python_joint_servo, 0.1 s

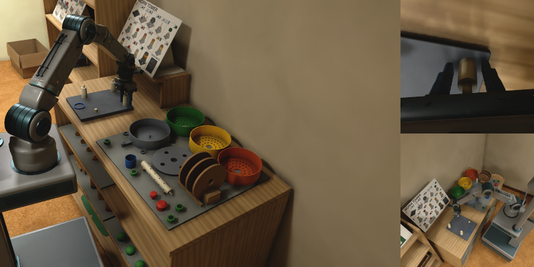R joints -41 47 -4 86 5 46 14, 518 366 41, 0 1 -100, 36 -93 -1, 44. Torso joints 447. Camera 21 -1099 942, 45 69 -57, 87 -48 11
arm.servo_j([-0.718, 0.824, -0.071, 1.507, 0.082, 0.803, 0.245])
arm.gripper.move(0.044)
torso.move(0.447)

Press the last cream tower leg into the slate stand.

arm.servo_j([-0.715, 0.760, -0.077, 1.510, 0.079, 0.860, 0.252])
